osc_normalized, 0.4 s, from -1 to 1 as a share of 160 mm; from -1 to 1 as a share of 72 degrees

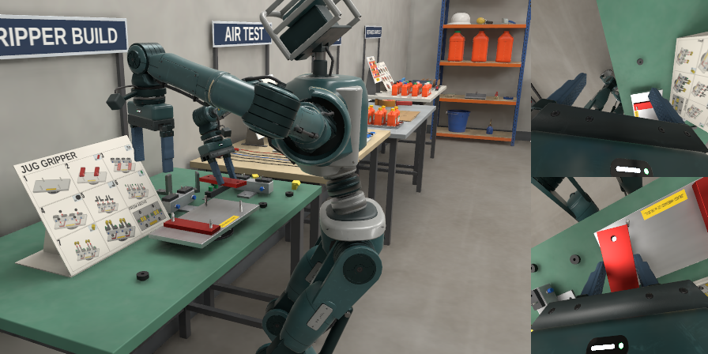R 309 -146 128, -34 21 -91, 54 84 -1, 50. L 381 383 316, 0 0 -100, 71 -71 0, 110. Base. Camera 65 1425 578, 7 -96 -27, -100 -8 0

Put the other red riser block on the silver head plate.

[-0.103, 0.109, -0.093, 0.004, -0.004, 0.142, 0.28, 0.000, 0.000, 0.000, 0.000, 0.000, 0.000, -1.00, 0.000, 0.000, 0.000]
